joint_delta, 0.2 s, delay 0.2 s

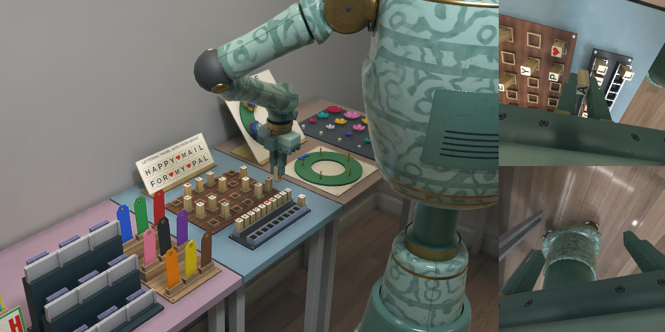R joints 9 -3 -12 85 37 -114 49, 379 -161 85, 0 0 -100, 0 -100 0, 110. L joints -2 63 -40 108 67 -75 23, 251 377 99, 0 1 -100, -58 -81 -1, 15. Torso joints 537. Base. Camera -1210 314 924, 87 8 -49, 10 -99 1

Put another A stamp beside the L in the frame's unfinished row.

L435481469592395477622485
